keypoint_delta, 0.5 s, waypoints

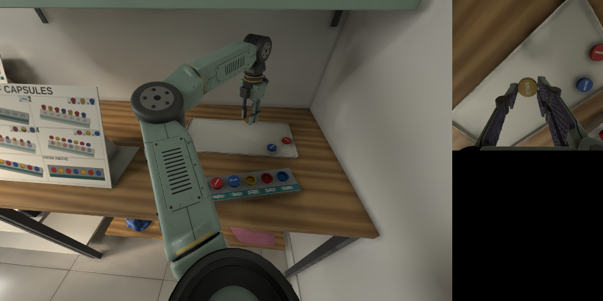R 92 369 573, 0 100 1, 69 1 -73, 35. Base. Head 6 45. Camera 1247, 0 70 71, 100 0 0

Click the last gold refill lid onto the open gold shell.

R488492306531501476468500518
